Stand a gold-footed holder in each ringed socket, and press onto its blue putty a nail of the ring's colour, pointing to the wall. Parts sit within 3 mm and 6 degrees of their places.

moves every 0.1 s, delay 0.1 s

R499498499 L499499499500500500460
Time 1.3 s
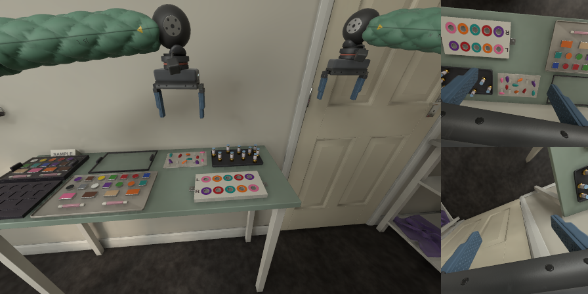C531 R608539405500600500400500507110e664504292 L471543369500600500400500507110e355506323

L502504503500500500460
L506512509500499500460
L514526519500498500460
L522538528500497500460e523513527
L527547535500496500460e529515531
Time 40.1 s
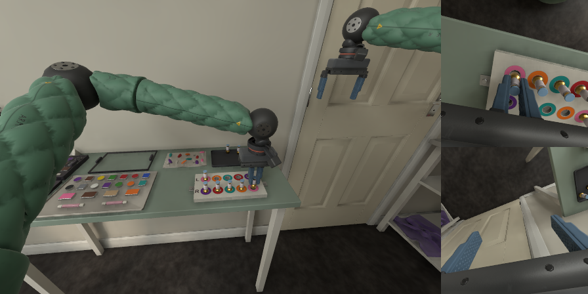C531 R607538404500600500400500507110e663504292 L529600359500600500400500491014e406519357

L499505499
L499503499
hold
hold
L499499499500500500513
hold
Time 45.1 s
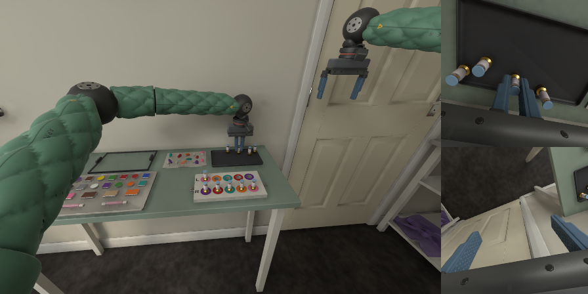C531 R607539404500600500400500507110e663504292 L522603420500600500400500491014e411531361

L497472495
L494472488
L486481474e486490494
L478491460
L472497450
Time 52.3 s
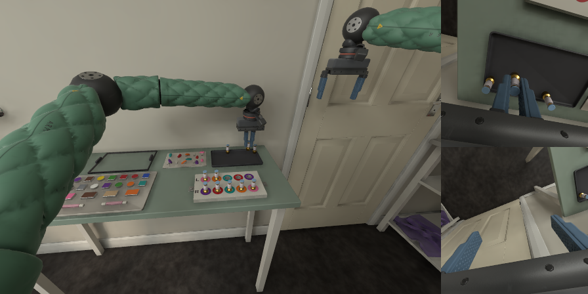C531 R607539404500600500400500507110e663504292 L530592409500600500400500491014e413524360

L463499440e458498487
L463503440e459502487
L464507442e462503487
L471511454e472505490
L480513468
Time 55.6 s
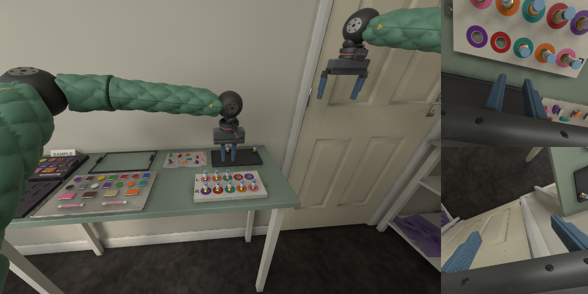C531 R608539404500600500400500507110e664504292 L508593390500600499400500491027e389523353

L501500565
L501500561
L501501547
L500500532
L500499516
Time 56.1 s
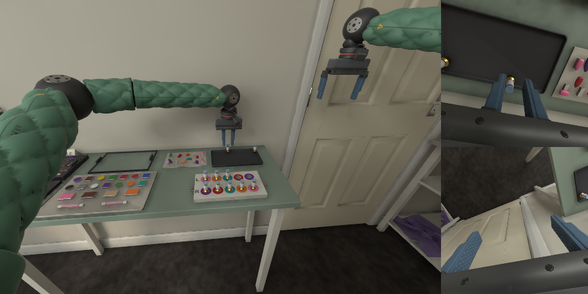C531 R608539404500600500400500507110e664504292 L509594418500600499400500491027e398526357

L499498505
hold
hold
L499507499
L499515499e507510505
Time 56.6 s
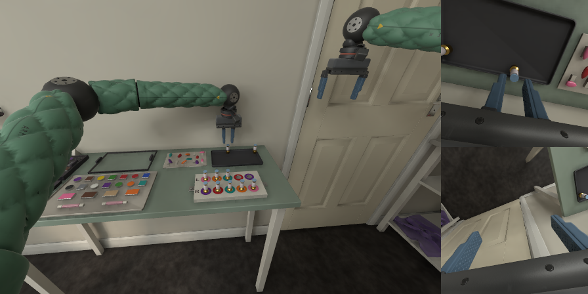C531 R608538404500600500400500507110e664504292 L509594422500600500400500491027e400527357

L499519499e507512505
L500516499e507512505
L499513499
L499506499
L499502499
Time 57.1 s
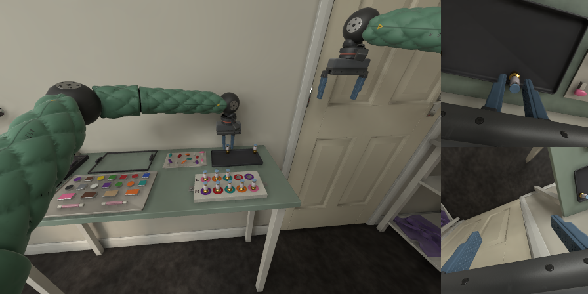C531 R608539404500600500400500507110e664504292 L509603422500600500400500491027e400530358

hold
L499499499500500500483
hold
hold
hold
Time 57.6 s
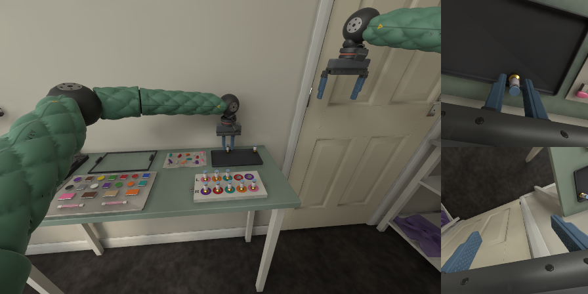C531 R608539404500600500400500507110e664504292 L509604422500600500400500491025e400531358

hold
hold
L499498499500500500495
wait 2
L499488500
L500477498
L501471491
L502474480
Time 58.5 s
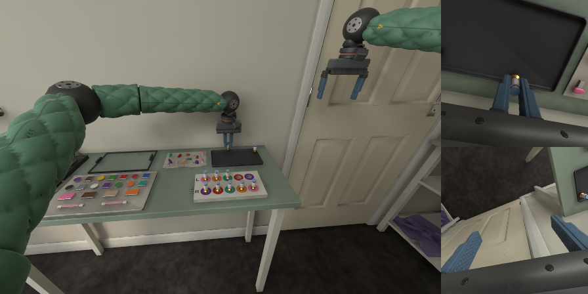C531 R608539404500600500400500507110e664504292 L509599422500600500400500491014e400529358

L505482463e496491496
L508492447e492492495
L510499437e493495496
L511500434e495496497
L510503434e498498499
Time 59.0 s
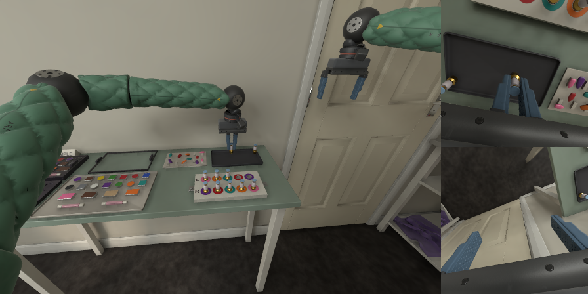C531 R608538404500600500400500507110e664504292 L513592398500600501400500491014e395521354

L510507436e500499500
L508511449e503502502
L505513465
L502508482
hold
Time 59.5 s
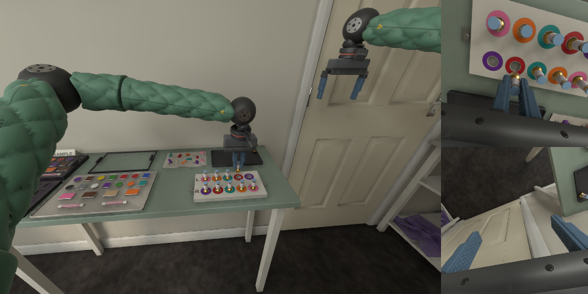C531 R608538404500600500400500507110e663504292 L517597375500600500400500491014e394520354

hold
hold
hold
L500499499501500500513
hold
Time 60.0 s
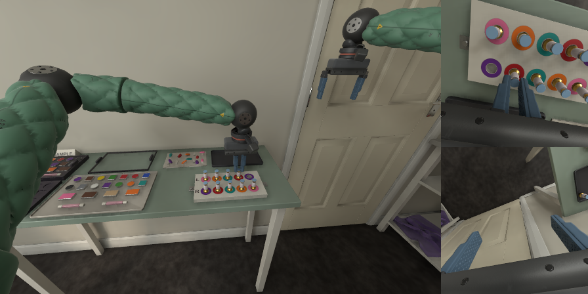C531 R608539404500600500400500507110e664504292 L517598373500600500400500491013e395521354

hold
hold
hold
hold
L500490501
L502484506
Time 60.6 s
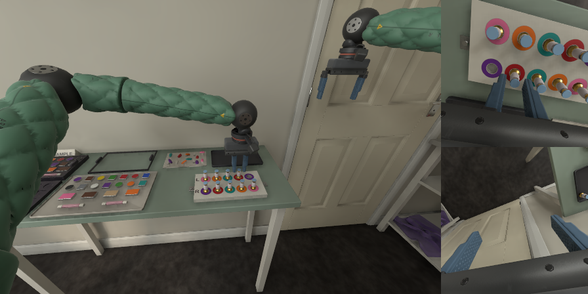C531 R608539404500600500400500507110e664504292 L518598373500600500400500491026e395520354

L509485519
L516493533
L522497546e532509513
L526499554e539510514
L528499557e543513515
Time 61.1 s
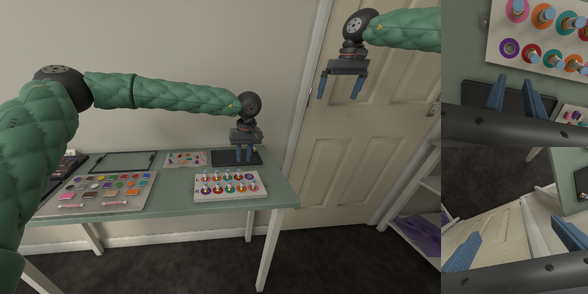C531 R608539404500600500400500507110e663504292 L525593389500600500400500491026e406521358

L527500556e544516514
L527500557e548516513
L526500553e548517511
L521500542e542515509
L513500527e531512506
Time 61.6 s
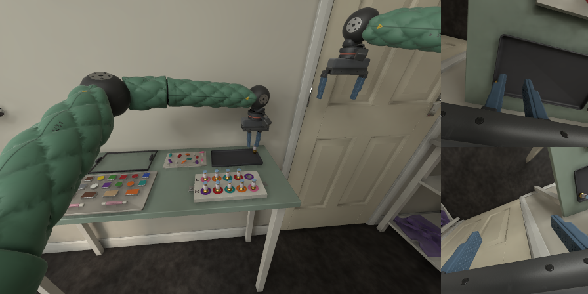C531 R607538404500600500400500507110e663504292 L538594415500600499400499491026e423525362

L505499513
hold
hold
hold
L500507500
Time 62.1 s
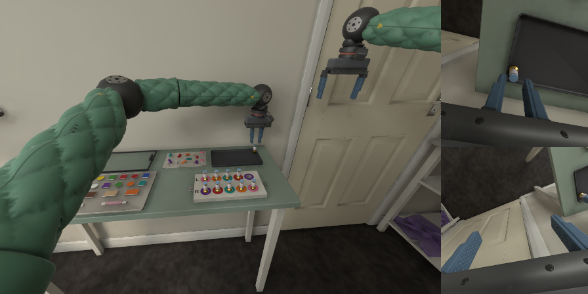C531 R607538404500600500400500507110e663504292 L542594422500600500400500491026e430527363

L500515500
L500519499
L499517499
L499512499
L499506499
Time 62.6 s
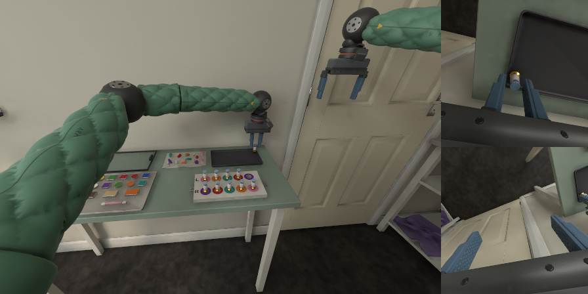C531 R607539404500600500400500507110e663504292 L542601423500600500400500491026e430531364

hold
hold
L499499499500500499484
hold
hold
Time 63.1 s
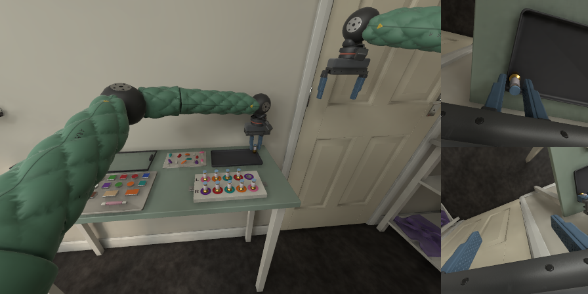C531 R607539404500600500400500507110e663504292 L542603423500600500400500491014e429532364

hold
L499498499500500500495
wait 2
L499487499
L499477497
L497470491
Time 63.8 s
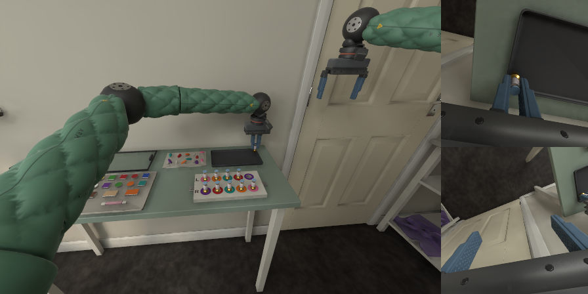C531 R607539404500600500400500507110e663504292 L542599422500600500400500491014e429530364

L493474480e496488497
L488482463
L484493447
L481498439
L480499435e472495494
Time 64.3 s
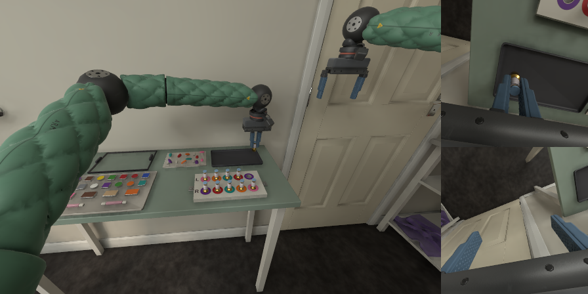C531 R607538404500600500400500507110e663504292 L536592402500600501400501491014e416523360

L480502434e474494493
L482506437e478497494
L485512449e486505498
L490513467e492506500
L494509483e499507502
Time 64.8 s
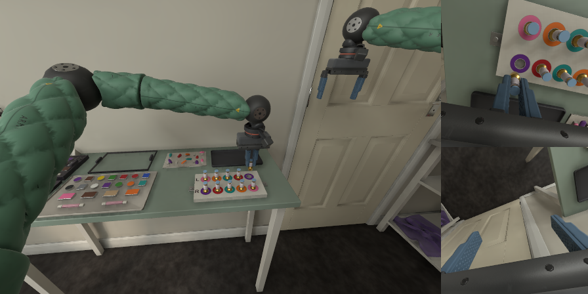C531 R608538404500600500400500507110e663504292 L529596377500600501400500491014e406520357

hold
hold
hold
L499502499
L499506499
L499507499
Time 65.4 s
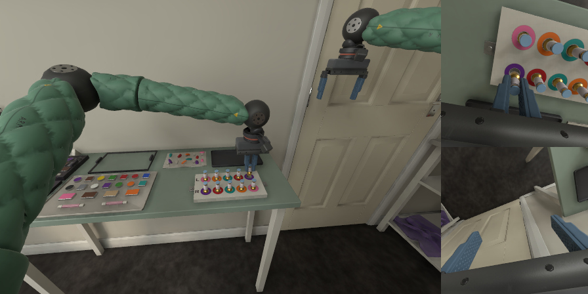C531 R607539404500600500400500507110e663504292 L528598374500600500400500491014e404520357

L500506499
L500505499
L499505499
hold
L499500499
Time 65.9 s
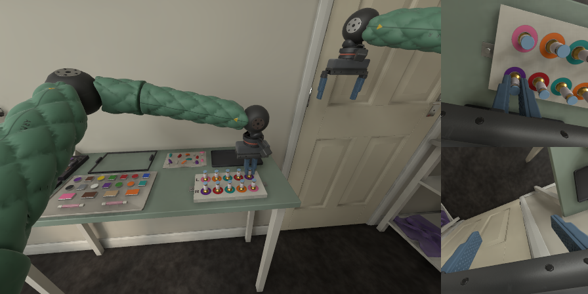C531 R607539404500600500400500507110e663504292 L528602374500600500400500491014e405523358

hold
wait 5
L499499499500500500513
hold
hold
hold
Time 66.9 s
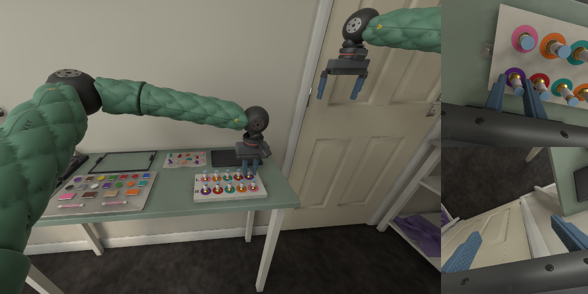C531 R607539404500600500400500507110e663504292 L528603374500600500400500491027e405523358

hold
L499498499
hold
hold
hold
L499489499
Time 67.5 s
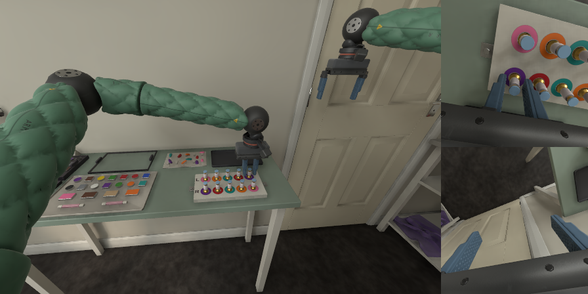C531 R607539404500600500400500507110e663504292 L528603374500600500400500491027e405523358

L499479500500500500494
L495472502
L487473506
L472481516e479499493
L459492524e469504491
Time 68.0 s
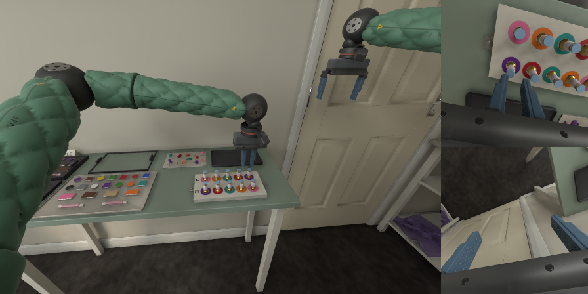C531 R607539404500600500400500507110e663504292 L524592376500600500400500491021e402519356

L449498529e463510490
L445499532e462513489
L445500532e464513488
L447499531e468512488
L447498531e470512488
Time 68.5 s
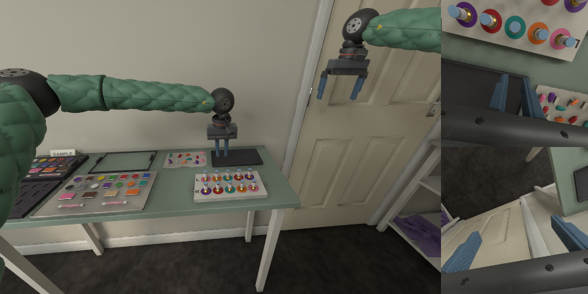C531 R608539404500600500400500507110e664504292 L496592393500600500400500491021e379523347

L450500528e474512489
L464509520e485513495
L478517513e493514500
L490520506
L496517501
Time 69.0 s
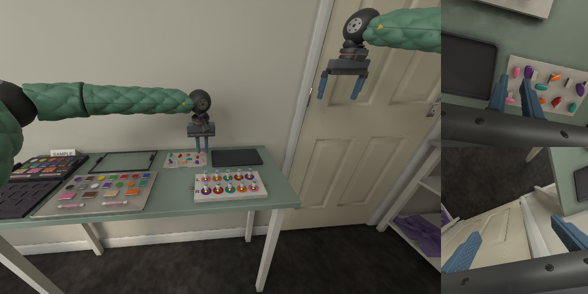C531 R608539404500600500400500507110e664504292 L480597403500600500400500491021e370527343

L499509499
L499502499
hold
hold
L499505499
L499511499
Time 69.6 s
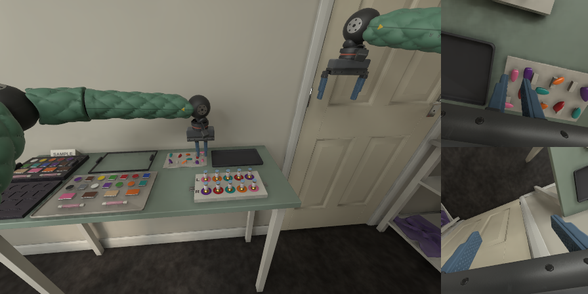C531 R608539404500600500400500507110e664504292 L480600403500600500400500491021e369530344

L499514499
L500512499
L499508499
L499503499
L499500499
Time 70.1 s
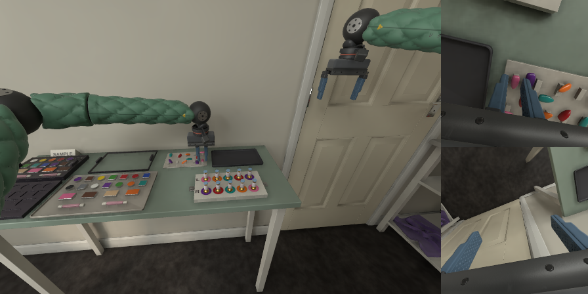C531 R608539404500600500400500507110e664504292 L480607403500600500400500491021e369532344

L499499499500500500488
L499499499
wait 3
L499499499500500500497
L499499499500500500497
L499499499500500500497
L499499499500500500497
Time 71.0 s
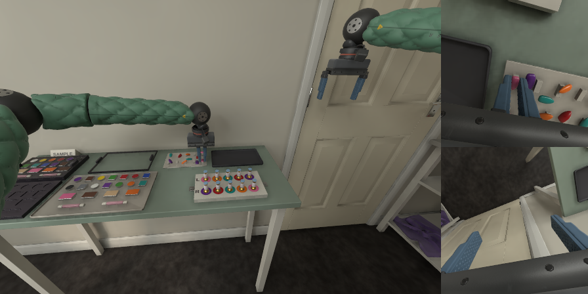C531 R608539404500600500400500507110e664504292 L480607403500600500400500491012e369532344

L499497499500500500497
L500487496500500500497
L501475489500500499497e501490498
L505463471501500499497e498483494
L509460452500500500497e496481492
L512471439500501500497e497485493
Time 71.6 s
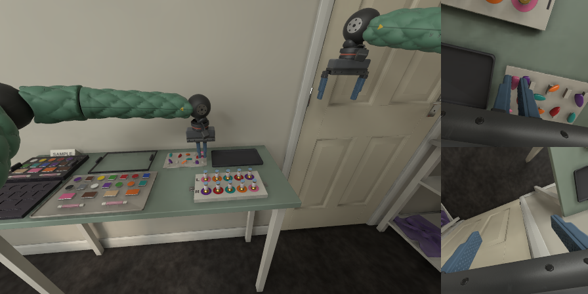C531 R608539404500600500400500507110e664504292 L482594392500600500400500491012e367525341

L512489437500501500497e497492495
L510503447500500500497e499499499
L506508463499500500497e501503502
L502507480499500500497
L500502492499500500497
